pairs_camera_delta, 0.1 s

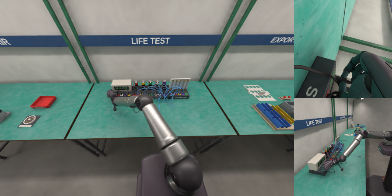R -341 -51 1013, 11 -35 93, -98 -18 5, 1, tips 16 34 107, 19 55 109, 7 45 62, -10 43 56, -22 42 51. Base. Camera 782, 0 -67 -74

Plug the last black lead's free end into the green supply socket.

position x=+1 y=+4 z=+2 rotation rx=+0.0 ry=+0.0 rz=-0.1 grip=-1 thumb thumb_x=+4 thumb_y=+22 thumb_z=-14 index index_x=+5 index_y=-21 index_z=-16 middle middle_x=+0 middle_y=-1 middle_z=+1 ring ring_x=+0 ring_y=+0 ring_z=+1 little little_x=+0 little_y=+0 little_z=+0 | base forward=+0 left=+0 turn_left=+0.0
